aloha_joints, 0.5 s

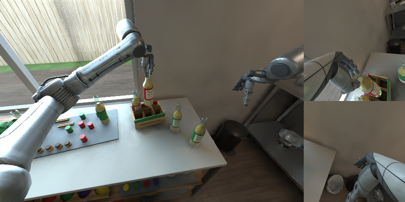R joints 45 86 -30 101 -108 73 -140, 607 -434 1132, 0 1 -100, 98 -20 -1, 104, tips 9 -10 133, 25 112 135, 7 113 135, -11 113 131. L joints 74 33 -43 97 57 -88 40, 725 29 1191, -1 -1 -100, -90 45 0, 19, tips 15 -31 134, 27 -66 135, 8 -67 136, -11 -46 60. Torso joints 779. Base. Camera 142 -1 1486, 76 1 -65, 1 -100 0
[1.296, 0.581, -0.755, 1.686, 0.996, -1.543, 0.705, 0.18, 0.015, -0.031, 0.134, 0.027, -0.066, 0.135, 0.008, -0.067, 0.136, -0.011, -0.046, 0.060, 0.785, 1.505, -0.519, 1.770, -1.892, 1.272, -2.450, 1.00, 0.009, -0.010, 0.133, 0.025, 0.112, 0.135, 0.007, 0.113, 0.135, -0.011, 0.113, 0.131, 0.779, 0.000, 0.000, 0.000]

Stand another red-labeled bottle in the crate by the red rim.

[1.333, 0.571, -0.761, 1.524, 0.982, -1.500, 0.640, 0.04, 0.018, -0.063, 0.122, 0.023, -0.050, 0.129, 0.006, -0.049, 0.127, -0.011, -0.046, 0.060, 0.783, 1.507, -0.518, 1.772, -1.891, 1.271, -2.449, 1.00, 0.009, -0.010, 0.133, 0.025, 0.112, 0.135, 0.007, 0.113, 0.135, -0.011, 0.113, 0.131, 0.779, 0.000, 0.000, 0.000]
